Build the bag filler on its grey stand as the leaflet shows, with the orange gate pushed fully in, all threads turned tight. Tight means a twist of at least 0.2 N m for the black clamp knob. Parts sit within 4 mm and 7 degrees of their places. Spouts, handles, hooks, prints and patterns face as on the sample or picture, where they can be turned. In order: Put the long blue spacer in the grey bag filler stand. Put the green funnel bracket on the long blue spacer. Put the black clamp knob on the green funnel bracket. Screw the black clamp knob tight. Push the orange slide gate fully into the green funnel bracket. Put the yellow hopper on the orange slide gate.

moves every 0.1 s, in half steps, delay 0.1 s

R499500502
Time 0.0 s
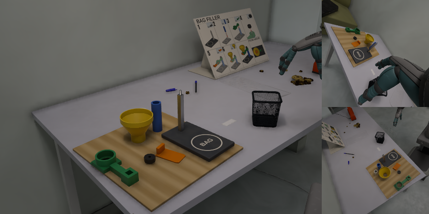C526 R590574444500600500414500551081t513490603i518589604m503590605e604515357

B505499500
B518496500
B533492500
B543489500
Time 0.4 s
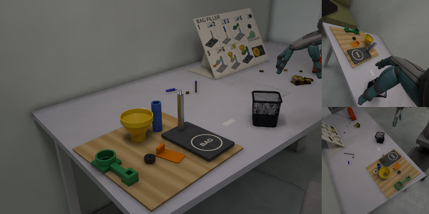C526 R583574451500600500414500551081t513490603i518589604m503590605e599515362

B542489500
B532492500
B516496500
hold
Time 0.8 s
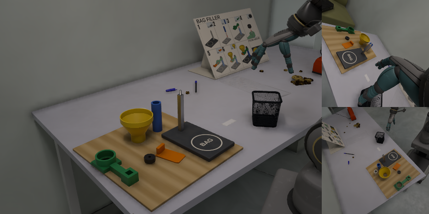C526 R574574459500600500414500551081t513490603i518589604m503590605e589515372

hold
hold
hold
hold
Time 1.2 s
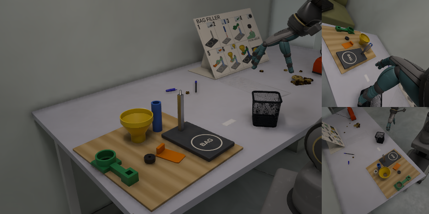C526 R575574459500600500414500551081t513490603i518589604m503590605e589515372

hold
R487502507t500502501i500498501m500498500
R473504515t500507501i500493501m500492500
R445510531t500511501i500489501m500488500
R420514544t500513500i500488500m500488500
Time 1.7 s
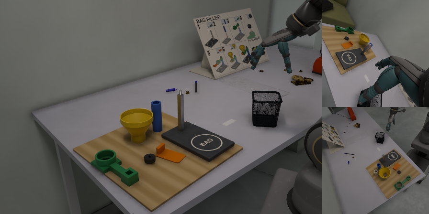C526 R572574460500600500414500551074t513496605i518582606m503583605e587515373

R396518556t500511500i500490500m500489500
R379520561t500511501m500496500
R370522563t500503500i500499500
R364524561t500507500i500497500m500498500
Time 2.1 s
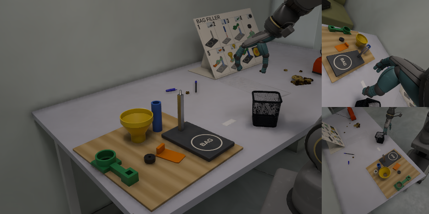C526 R555577469500600500414500551052t513508605i518572606m503574605e577515382

R360524556t501519497i500488499m500493499
R358526549t500502500i500498500m500498500
R356524542t500493500i500502500
R353524536i500506500
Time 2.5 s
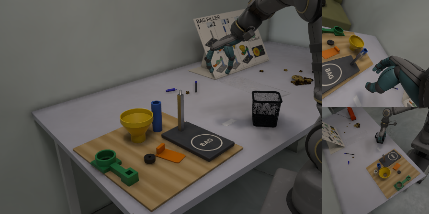C526 R537580477500600500414500551039t513517604i518567605m503570605e564519390

R354524528
R353526520
R352532514t500499500
R359542509e428548525
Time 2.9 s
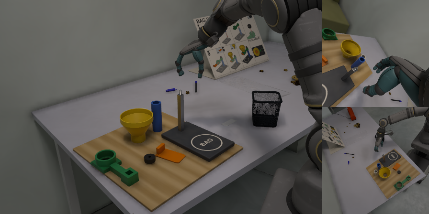C526 R514584481500600500414500551052t513507605i518571605m503572605e554524396

R374564506
R395580505
R428584502
R458574503
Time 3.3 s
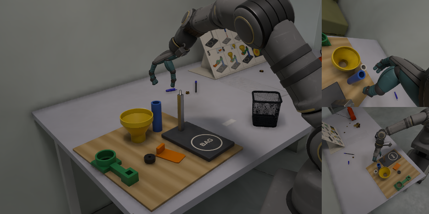C526 R495593482500600500414500551052t513507605i518571605m503572605e544532400

R480554502
R492534501
hold
R500506500
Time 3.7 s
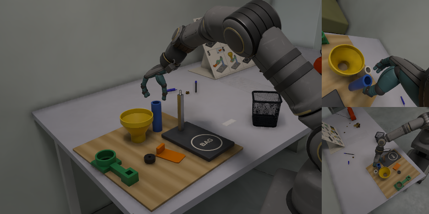C526 R491602482500600500414500551052t513507605i518571605m503572605e542534401

hold
hold
hold
R500512500t500505500i500495500m500495500
R502526501
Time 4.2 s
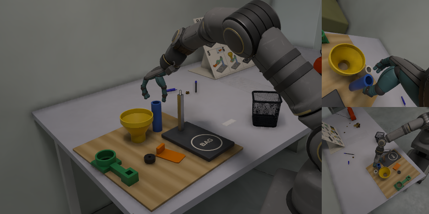C526 R491602482500600500414500551052t513507605i518571605m503572605e542534401

R502538501t500505500i500495500m500495500
R503540502t500504500i500495500m500495500
R503530500t500504500i500495500m500495500
R503518500t500504500i500495500m500495500
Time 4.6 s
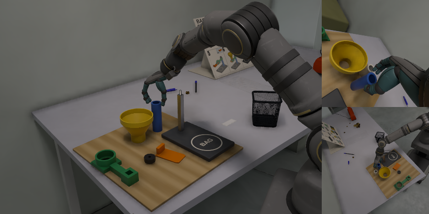C526 R491608482500600500414500551040t513513605i518565605m504565605e542536403

Rt500504500i500495500m500495500
Rt500504500i500495500m500495500
Rt500504500i500495500m500495500
Rt499500500i500499500m500495500
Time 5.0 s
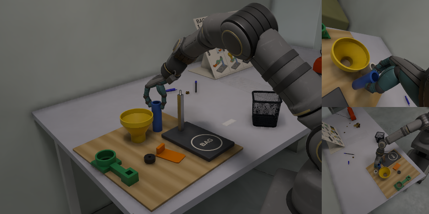C526 R492609482500600500414500551030t513517605i518559605m504559605e542536403

Rt500503499i500498499m500499499
R500498500t501512497i500493498m500498498
R500488500t502520495i500489497m500496498
R500470500t502521495i499488497m500494498
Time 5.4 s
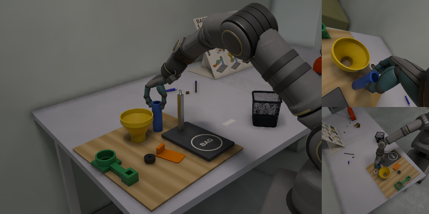C526 R492609482500600500414500551028t513518604i518558605m503558605e542536403

R499440502i499487497m500493498
R500412500m500492498
R501386498t501519495
R504366498500496500500
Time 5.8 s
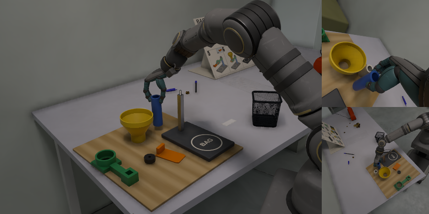C526 R491600482500600500414500551026t513519604i518558605m503558605e543533401

R513358493500490500500e518478486
R526358490500482500500
R540372481500472500500
R552390475498462499500
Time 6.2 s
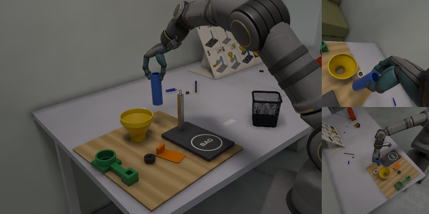C526 R494577481500600500410500544026t513519604i518557605m503558605e547529399

R562416469498454499500
R565438469500450500500
R566462467500450500500
R562480469500452500500
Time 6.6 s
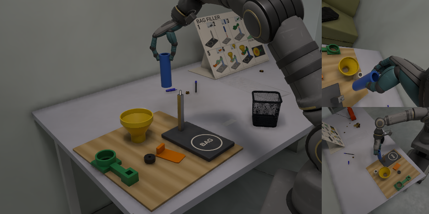C526 R503566477500600500403500524026t513519604i518557605m503558605e553526399

R552504475498462499500
R538520481498472499500
R521524489498482499500
R511518496
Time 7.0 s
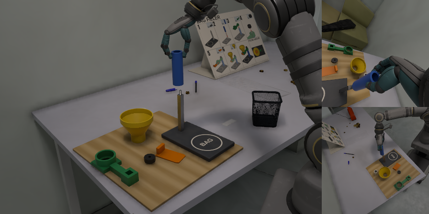C526 R511567473500600500400500503026t513519604i518557605m503558605e556525399

R504510498
hold
hold
hold
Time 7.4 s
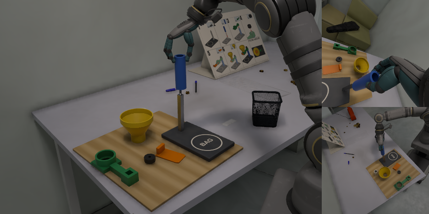C526 R511568472500600500400500501026t513519604i518557605m503558605e556525400

R499506502498500503500
R498514499496500505500
R498526499
R500536500
R500548500
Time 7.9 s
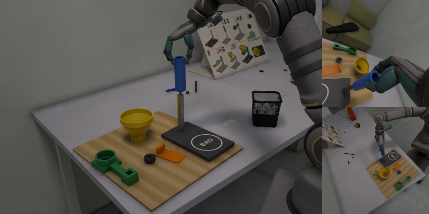C526 R511571472499600498400499501026t513519604i518557605m503558605e556525400

R500560500
R500582500
R500602500
R500616500e479516514
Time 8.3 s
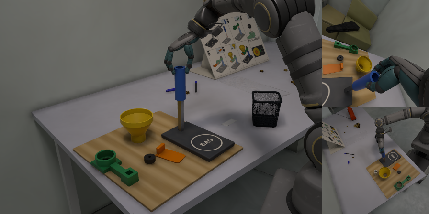C526 R511583472498600498400498501026t513519604i518557605m503558605e555526401

R500620500
R500606500
R500586500
R500562500
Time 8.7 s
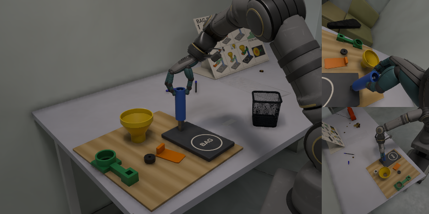C526 R511598472498600498400498501026t513519604i518557605m503558605e552529403

R500542500
R500526500
hold
hold
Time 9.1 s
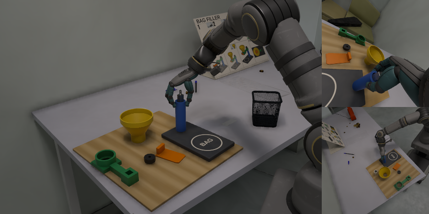C526 R511605472498600498400498501026t513519604i518557605m503558605e552530405

hold
R500502500498504499500t501515496i500490497m501495498
R500502500498508499500t500505499i500497499m500498499
R500500500500510500500t500499500i500501500m500501500
R500500500500510500500t500499500i500502500
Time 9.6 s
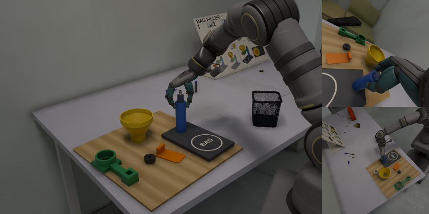C526 R511605472499600498400499504028t513518604i518558605m503558605e552530404

R500500500500508500500t500499500i500502500m500502500
R500498500500506500500t500498500i500502500m500503500
R498488499t500495500i500506500m500507500
R495474494500500500500t500490500i500511500m500511500
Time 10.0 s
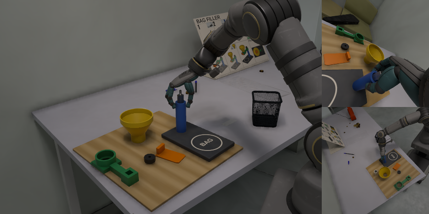C526 R511605472498600498400499507032t512516604i518560605m503561605e552529403

R479460471500488500500i500510500m500510500
R463454443500476500500
R444472416500464500500t500498500
R431498393500456500500
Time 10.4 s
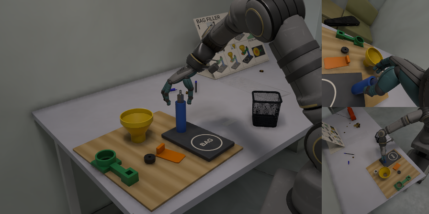C526 R507599465499600498400499498052t512507604i518571605m503572605e553526399

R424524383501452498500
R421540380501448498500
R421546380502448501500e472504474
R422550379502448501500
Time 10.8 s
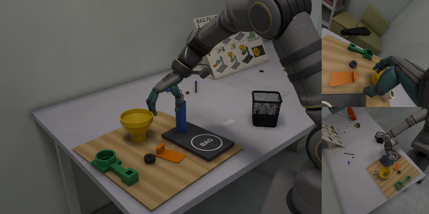C526 R496603450500600499403499475052t512507604i518571605m503572605e551525395

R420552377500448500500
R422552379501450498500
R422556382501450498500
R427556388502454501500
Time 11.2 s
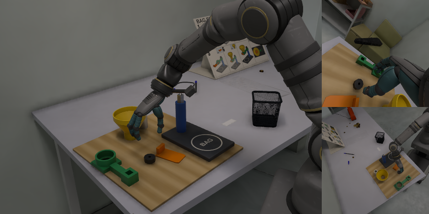C526 R484611431500600499413500450052t512507604i518571605m503572605e545527392

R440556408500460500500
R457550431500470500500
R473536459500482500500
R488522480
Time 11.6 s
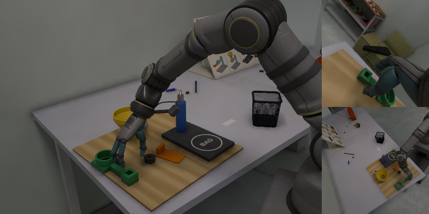C526 R475620416500600500426500432052t512507604i518571605m503572605e539531391

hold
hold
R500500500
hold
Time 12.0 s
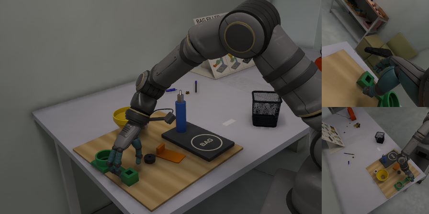C526 R474621415500600500427500431052t512507604i518571605m503572605e539532391

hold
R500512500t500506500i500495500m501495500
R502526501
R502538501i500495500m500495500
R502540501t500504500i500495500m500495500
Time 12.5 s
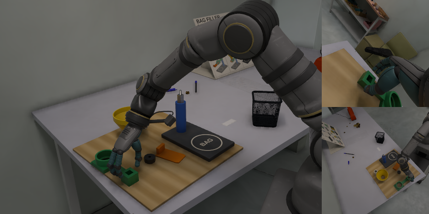C526 R474624415500600500427500431043t512512604i518567605m504567605e538533392

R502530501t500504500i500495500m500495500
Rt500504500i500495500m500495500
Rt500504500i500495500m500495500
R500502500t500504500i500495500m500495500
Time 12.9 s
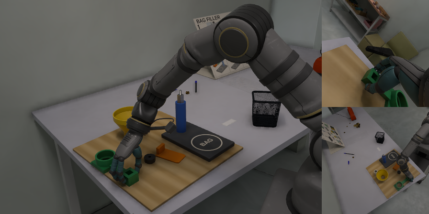C526 R474628415500600500427500431033t513516604i518561605m503562605e537534393

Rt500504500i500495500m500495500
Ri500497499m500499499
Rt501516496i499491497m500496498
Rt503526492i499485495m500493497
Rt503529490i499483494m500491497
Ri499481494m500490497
